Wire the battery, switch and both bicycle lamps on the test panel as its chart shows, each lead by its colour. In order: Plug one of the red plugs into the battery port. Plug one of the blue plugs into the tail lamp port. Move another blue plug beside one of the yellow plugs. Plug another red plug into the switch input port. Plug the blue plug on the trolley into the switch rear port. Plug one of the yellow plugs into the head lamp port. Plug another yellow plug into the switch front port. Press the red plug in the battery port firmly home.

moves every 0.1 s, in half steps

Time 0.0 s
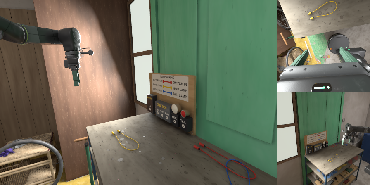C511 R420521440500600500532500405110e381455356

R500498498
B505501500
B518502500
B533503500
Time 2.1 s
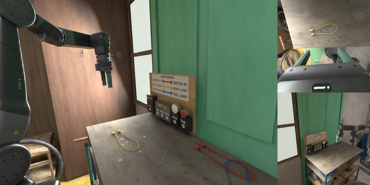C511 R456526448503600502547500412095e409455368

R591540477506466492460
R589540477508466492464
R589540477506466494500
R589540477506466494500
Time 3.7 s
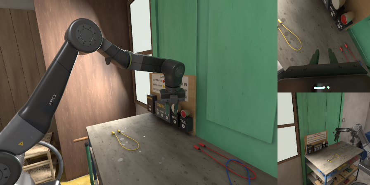C511 R539565428499595531600500502030e458477378

R583544479510466501500
R579552479510466501500
R575558480508466502500
R567564482508468502500
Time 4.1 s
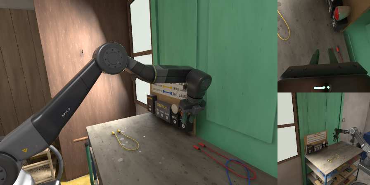C511 R558577424488593535596501529030e478496379

R559568484508470502500
R545558487508474502500
R530542492506482502500
R514520495502490500500
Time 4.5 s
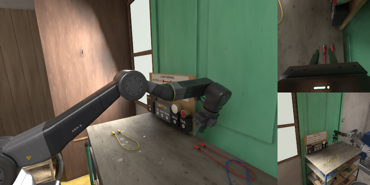C511 R568590421479591537588501547030e491517379

hold
hold
hold
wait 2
R496498498
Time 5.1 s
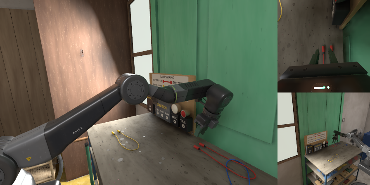C511 R569590421479591537587500549030e491519379

hold
hold
hold
R494526500
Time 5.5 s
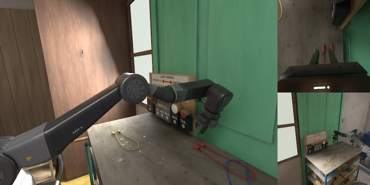C511 R569590421479591537587500549030e491519379

R490554505
R490568507
R492566504502502498500
R494552502
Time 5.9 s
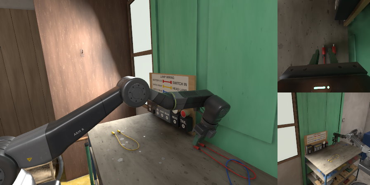C511 R567602422479591537587500549030e492522380

R496534500500500500500
R498518498
R498504498
hold
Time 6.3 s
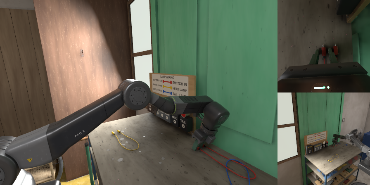C511 R567609422479590537588500548030e493524380

R498496500500500500469
hold
hold
R498498498
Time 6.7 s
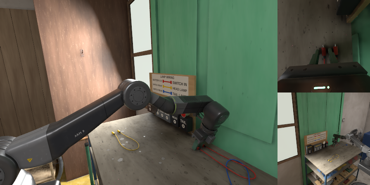C511 R567609422479590537588500548030e493525380

hold
hold
hold
hold
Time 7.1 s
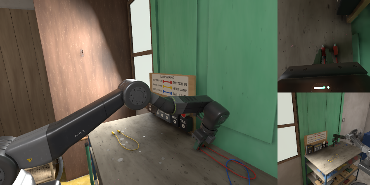C511 R567609422479590537588500548012e493524380

R498472498500502500500
R496442498502506500500
R490416493504512500500
R483404487504516502500
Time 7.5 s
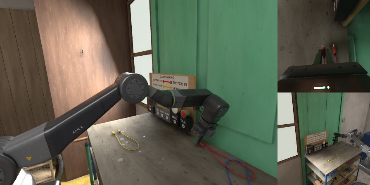C511 R566598422481590540590499544012e490516378

R477398483504518502500
R475400481504518502500
R473402480504518502500
R473402478504518504500
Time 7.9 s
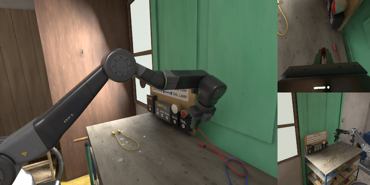C511 R561576418487588545595499530012e481497373

R473400478504518502500
R473402480504518502500
R473402482506518502500
R473402480506518502500
